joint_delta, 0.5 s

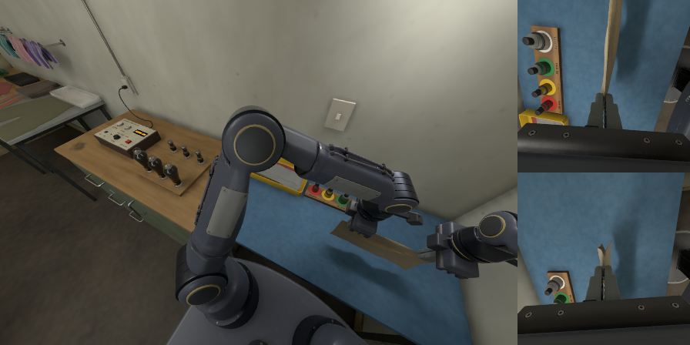R joints -16 3 -26 115 -21 52 91, 384 -309 1022, 15 0 -99, -99 0 -15, 2. L joints -39 42 17 90 -34 65 -19, 384 -114 1022, 15 1 -99, -99 -1 -15, 2. Torso joints 528. Base. Camera 41 35 1539, 58 31 -75, 47 -88 0

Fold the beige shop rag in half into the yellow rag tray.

R425516561529465485664498 L564401490609485454458498 B500500500
